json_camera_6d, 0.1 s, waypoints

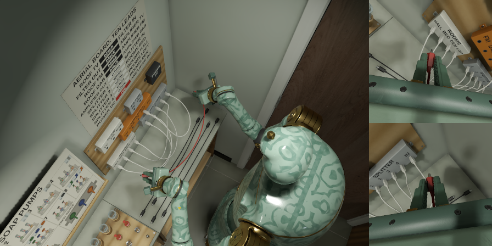R 59 -139 1519, -55 -12 83, 77 -47 44, 14. L -159 223 1349, -65 -10 76, 11 -99 -4, 14. Base. Camera 1593, -2 -42 -91
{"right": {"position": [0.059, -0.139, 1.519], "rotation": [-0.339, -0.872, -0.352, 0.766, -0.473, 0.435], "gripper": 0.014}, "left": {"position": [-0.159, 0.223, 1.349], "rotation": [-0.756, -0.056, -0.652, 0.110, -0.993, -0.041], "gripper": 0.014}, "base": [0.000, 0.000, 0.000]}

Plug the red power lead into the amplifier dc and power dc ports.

{"right": {"position": [0.045, -0.164, 1.486], "rotation": [-0.365, -0.859, -0.358, 0.741, -0.501, 0.446], "gripper": 0.000}, "left": {"position": [-0.143, 0.152, 1.354], "rotation": [-0.768, -0.086, -0.634, 0.162, -0.985, -0.064], "gripper": 0.000}, "base": [0.000, 0.000, 0.000]}
